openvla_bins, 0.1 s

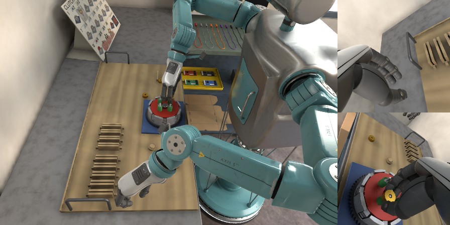R 6 -63 884, -6 67 74, -45 64 -62, 17, tips 15 31 124, 25 63 125, 6 62 125. L -85 215 593, -8 69 72, 89 -28 37, 21, tips 15 -29 125, 23 -64 126, 7 -65 126. Base. Camera 1552, 8 -69 -72

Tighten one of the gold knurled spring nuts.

128 128 128 126 154 155 6 128 128 128 128 128 128 128 128 128 128 128 128 128 128 128 56 128 128 128 128 128 128 128 128 128 128 128 128
